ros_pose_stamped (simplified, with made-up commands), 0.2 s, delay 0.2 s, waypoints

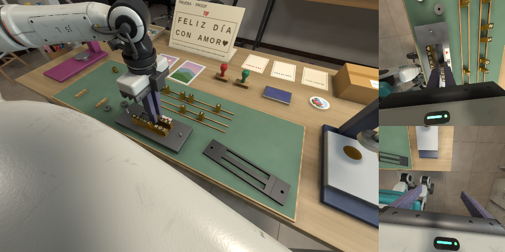R 270 -336 1039, 0 0 -100, 0 -100 0, 128. L 327 308 815, 0 0 -100, 99 12 0, 13. Base. Head 35 53. Camera 131 43 1178, 49 35 -80, 58 -82 0
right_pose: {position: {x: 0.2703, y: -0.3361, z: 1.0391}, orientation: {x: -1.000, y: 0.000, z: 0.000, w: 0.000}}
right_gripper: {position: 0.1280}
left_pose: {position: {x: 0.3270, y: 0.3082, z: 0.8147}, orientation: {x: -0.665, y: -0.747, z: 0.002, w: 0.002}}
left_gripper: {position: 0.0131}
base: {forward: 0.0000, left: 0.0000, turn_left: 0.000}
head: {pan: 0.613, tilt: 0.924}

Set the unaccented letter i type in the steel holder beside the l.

right_pose: {position: {x: 0.2702, y: -0.3362, z: 1.0395}, orientation: {x: -1.000, y: 0.000, z: 0.000, w: 0.000}}
left_pose: {position: {x: 0.3265, y: 0.3054, z: 0.8087}, orientation: {x: -0.661, y: -0.751, z: 0.002, w: 0.000}}
left_gripper: {position: 0.0080}
base: {forward: -0.0004, left: -0.0001, turn_left: 0.000}
